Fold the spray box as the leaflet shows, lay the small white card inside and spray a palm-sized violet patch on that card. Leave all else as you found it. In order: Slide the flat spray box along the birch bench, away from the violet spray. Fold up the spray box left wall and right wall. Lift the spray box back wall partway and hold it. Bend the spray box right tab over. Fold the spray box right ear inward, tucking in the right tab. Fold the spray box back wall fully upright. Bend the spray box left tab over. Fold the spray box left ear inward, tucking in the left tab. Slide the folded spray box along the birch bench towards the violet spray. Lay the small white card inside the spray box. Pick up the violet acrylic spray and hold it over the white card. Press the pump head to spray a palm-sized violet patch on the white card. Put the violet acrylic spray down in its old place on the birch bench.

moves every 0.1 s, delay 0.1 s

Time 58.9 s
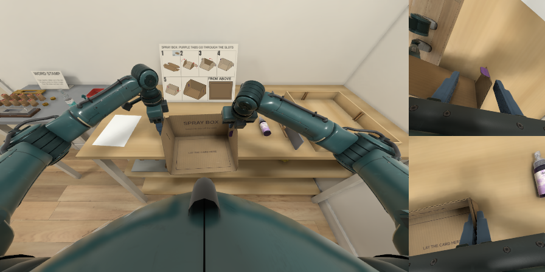C549 R529596355498591542600500505003e595564298 L457598353500600500473500596066e406560301 E500549

L506501498
L502500499500499500500
hold
L501500500
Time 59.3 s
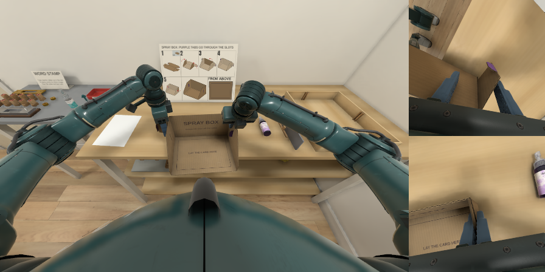C549 R529596355498591542600500505003e595564298 L459599352500600500469500595066e406560302 E500549

L501500500
L501500496
L502500491e494497498
L502500485e489494496
L502500480e489496495
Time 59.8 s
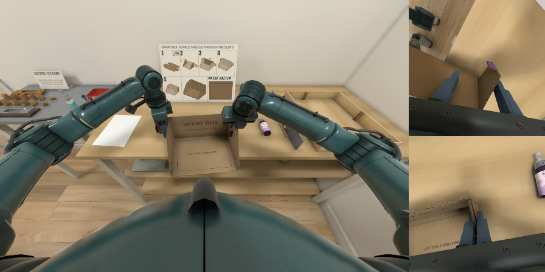C549 R529595355497591542600500506003e595564297 L460599349500600500469500595065e404559301 E500549

L503500479500501500500
L503500481500502500500
L505500484500505500500
L505500487500508500500
